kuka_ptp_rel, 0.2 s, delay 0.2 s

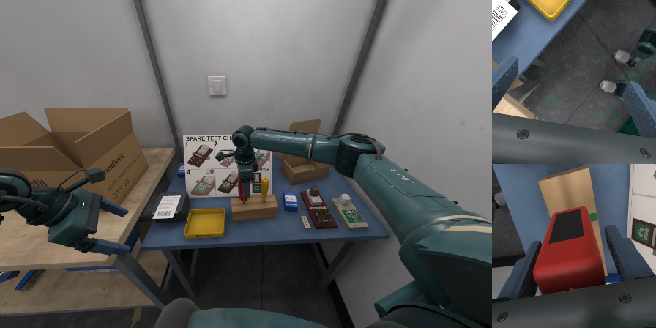R joints 81 31 -88 76 84 -86 -34, 547 -177 968, -1 0 -100, 98 -20 -1, 64. L joints 44 49 -34 114 -97 93 -28, 432 182 1042, 9 -44 -89, -98 -22 1, 110. Torso joints 467. Camera 112 -29 1411, 76 -27 -59, -33 -94 0

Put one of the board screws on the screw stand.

R: PTP_REL {A1 3.57, A2 0.13, A3 0.95, A4 0.30, A5 2.35, A6 -3.47, A7 0.15}
L: PTP_REL {A1 -0.20, A2 -0.02, A3 -0.09, A4 -0.07, A5 -0.19, A6 -0.19, A7 -0.14}
SET_torso({t1 1.8})
